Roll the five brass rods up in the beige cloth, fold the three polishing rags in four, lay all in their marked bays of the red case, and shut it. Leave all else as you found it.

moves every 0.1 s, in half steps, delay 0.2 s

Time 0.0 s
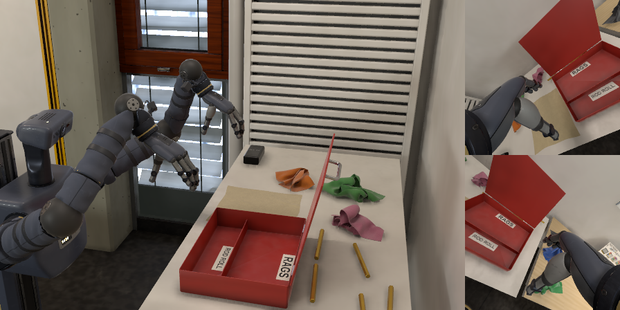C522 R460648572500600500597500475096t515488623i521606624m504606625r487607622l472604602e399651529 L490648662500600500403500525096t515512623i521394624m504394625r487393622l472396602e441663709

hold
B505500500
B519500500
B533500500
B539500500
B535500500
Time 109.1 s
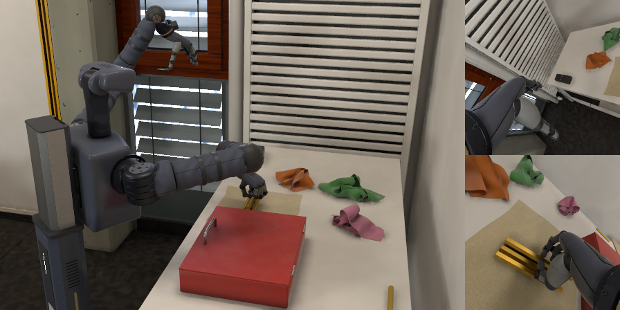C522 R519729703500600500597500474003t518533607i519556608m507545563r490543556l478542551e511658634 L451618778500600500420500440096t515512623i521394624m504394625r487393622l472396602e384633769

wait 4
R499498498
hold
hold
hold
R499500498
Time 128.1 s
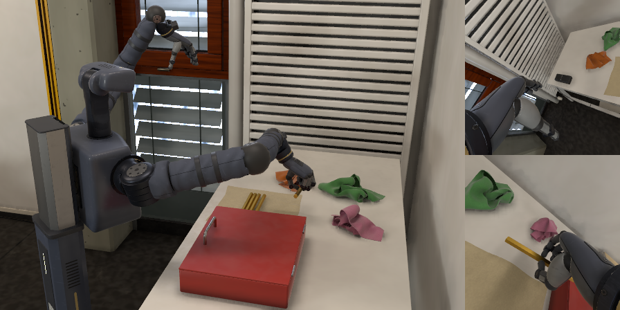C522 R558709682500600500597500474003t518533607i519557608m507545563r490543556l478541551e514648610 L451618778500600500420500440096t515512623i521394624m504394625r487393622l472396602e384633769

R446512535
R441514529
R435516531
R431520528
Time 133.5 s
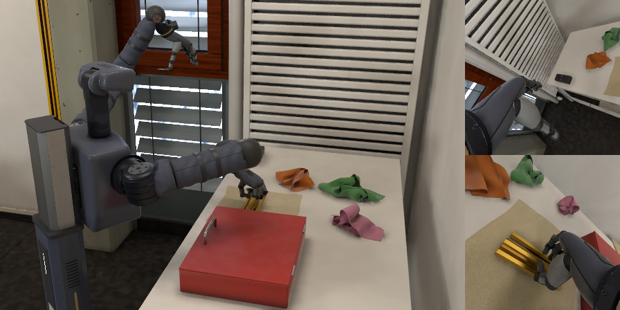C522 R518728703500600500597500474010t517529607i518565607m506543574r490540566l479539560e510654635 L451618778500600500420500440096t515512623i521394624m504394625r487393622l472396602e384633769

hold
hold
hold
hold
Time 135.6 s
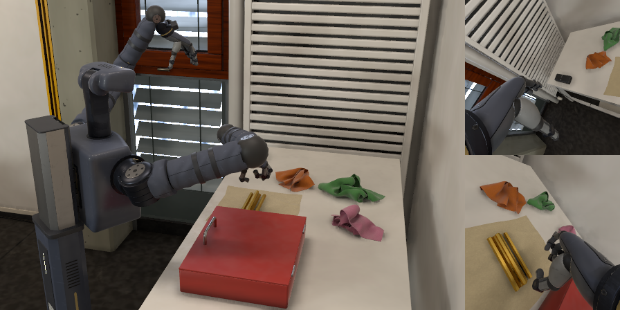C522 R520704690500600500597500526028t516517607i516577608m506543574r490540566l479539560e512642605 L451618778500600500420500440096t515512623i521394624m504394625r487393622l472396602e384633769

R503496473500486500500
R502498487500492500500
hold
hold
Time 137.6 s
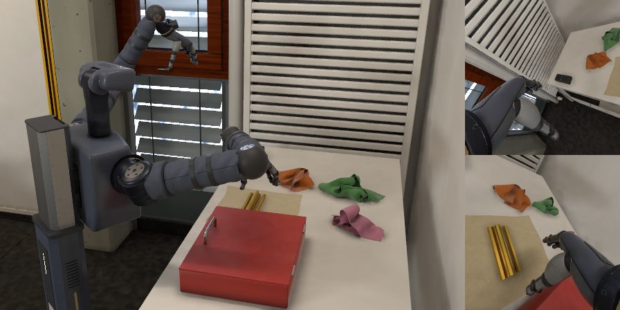C522 R521701681500600500591500542096t516488623i521606624m504607625r487606622l472604602e511643591 L451617778500600500420499440096t515512623i521394624m504394625r487393622l472396602e384632769

R500448500e500456500 L499450498e502452496
R500454500e500458500 L500452500e503456498
R500458500e500456500 L500456500e502458499
R500460500e500458500 L500460500e498460501
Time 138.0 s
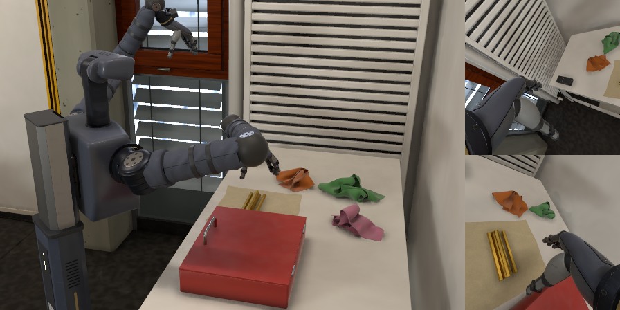C522 R521690681500600501591500542096t516488623i521606624m504607625r487606622l472604602e511634591 L451606778500600500420499440096t515512623i521394624m504394625r487393622l472396602e384623768

R500458500e500460500 L498460501e498460501
R499460498e500460500 L498460501e498460501
R499462498e500460500 L500462500e498462501
R500470500e501464502 L502470499e496468505
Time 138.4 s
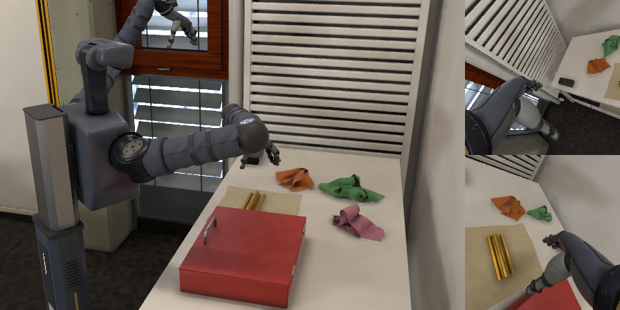C522 R521681681500600500591500542096t516488623i521606624m504607625r487606622l472604602e511624591 L451597778500600500420500440096t515512623i521394624m504394625r487393622l472396602e384613768

R500484500e501478502 L500484500e496482505
hold
hold
hold
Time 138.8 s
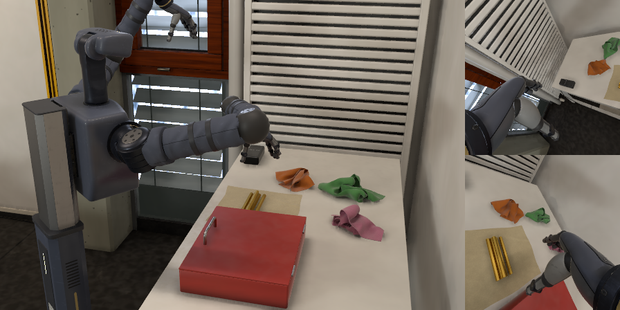C522 R521676681500600500591500542096t516488623i521606624m504607625r487606622l472604602e511617591 L451592778500600500420500440096t515512623i521394624m504394625r487393622l472396602e384607769

hold
hold
B500500504
L500500500 B500500512
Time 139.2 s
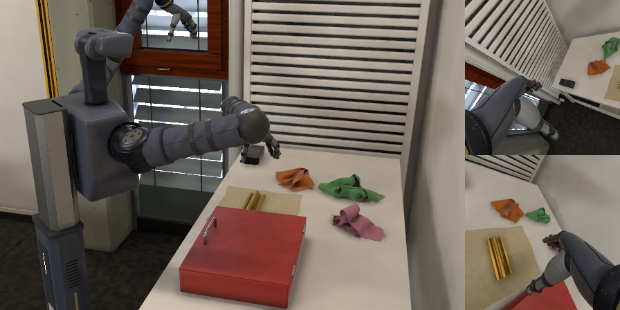C522 R521676681500600500591500542096t516488623i521606624m504607625r487606622l472604602e511617591 L451592778500600500420500440096t515512623i521394624m504394625r487393622l472396602e384607769

B500500523
R498500504 L497500502 B500500534
L495500503 B500500544
B500500552
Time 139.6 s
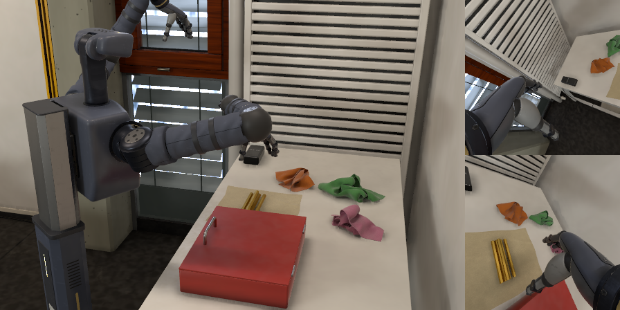C522 R519676687500600501589500546096t516488623i521606624m504607625r487606622l472604602e513617595 L445592781499600500423500436096t515512623i521394624m504394625r487393622l472396602e379607769

B500500559
L497500499 B500500566
R498498501 B500500572
B500500575
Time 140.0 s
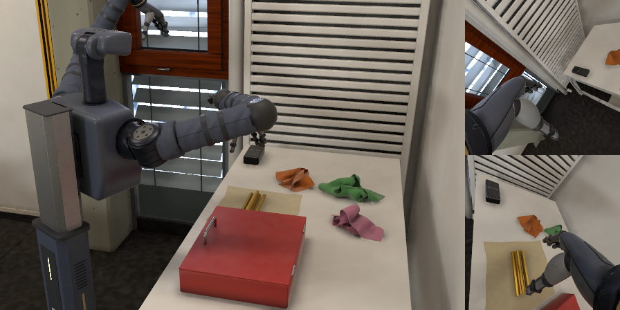C522 R509676710500600501580500560096t516488623i521606624m504607625r487606622l472604602e518617616 L420592789500600500435500424096t515512623i521394624m504394625r487393622l472396602e359607766

R498498501500498500500 B500500577
B500500578
L499498498 B500500577
B500500575
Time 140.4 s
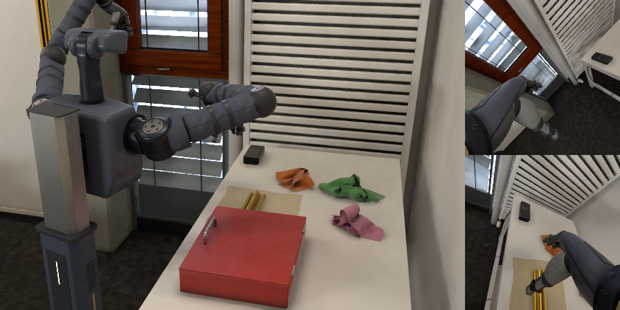C522 R489676737500600500563500578096t516488623i521606624m504607625r487606622l472604602e520617646 L384592793500600500454499411096t515512623i521394624m504394625r487393622l472396602e331607757

B500500571
B500500566
B500500559
B500500551
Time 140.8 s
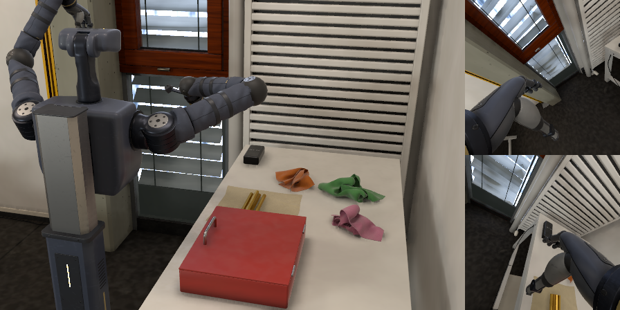C522 R465676757500600500544500590096t516488623i521606624m504607625r487606622l472604602e515617677 L349592789500600500476500403096t515512623i521394624m504394625r487393622l472396602e306607741

L504498500 B500500543
B500500533
R503500498 L504500500 B500500523
R503500498500502500500 B500500512
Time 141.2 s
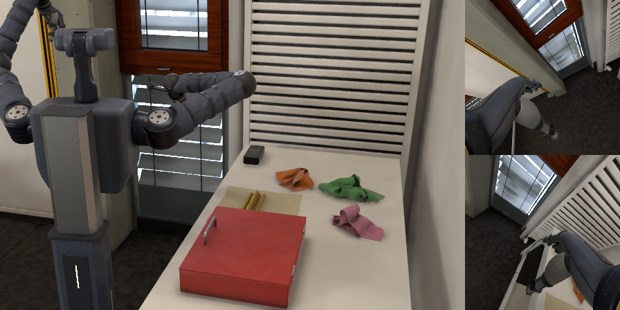C522 R447676768500600500530500595096t516488623i521606624m504607625r487606622l472604602e508617698 L328592782500600500490500400096t515512623i521394624m504394625r487393622l472396602e291607727

R504500500 L504500500
hold
hold
hold
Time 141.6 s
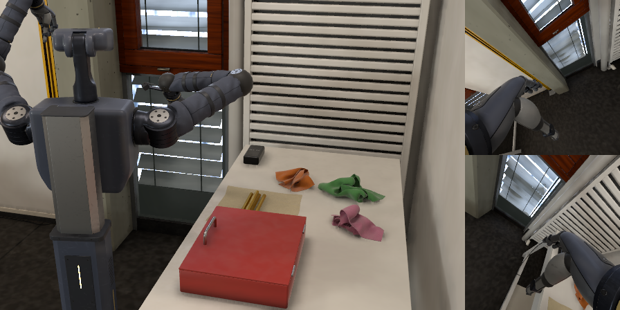C522 R443676770500600500528500596096t516488623i521606624m504607625r487606622l472604602e505617703 L324592780500600500494500400096t515512623i521394624m504394625r487393622l472396602e287607723

hold
hold
B506500500
B516500500
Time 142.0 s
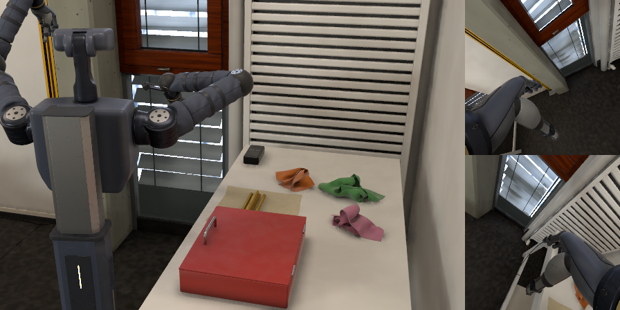C522 R443676770500600500528500596096t516488623i521606624m504607625r487606622l472604602e505617703 L324592780500600500494500400096t515512623i521394624m504394625r487393622l472396602e287607723

B528500500
B538500500
B548500500
B555500500
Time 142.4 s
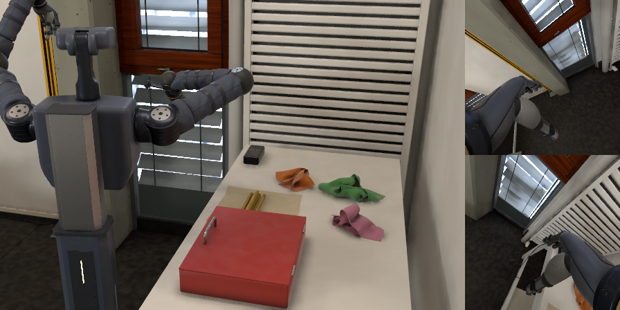C522 R444675778500600501528499596096t516488623i521606624m504607625r487606622l472604602e506617710 L324591788500600500494500400096t515512623i521394624m504394625r487393622l472396602e287607730

B560500501
B563500501
B565500500
B564500500
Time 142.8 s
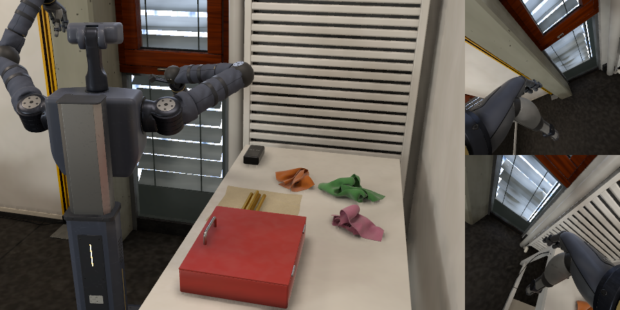C522 R445676803500600500528500596096t516488623i521606624m504607625r487606622l472604602e507617733 L326592813500600500494500400096t515512623i521394624m504394625r487393622l472396602e289607753

B561500500
B556500500
B549500500
B540500500
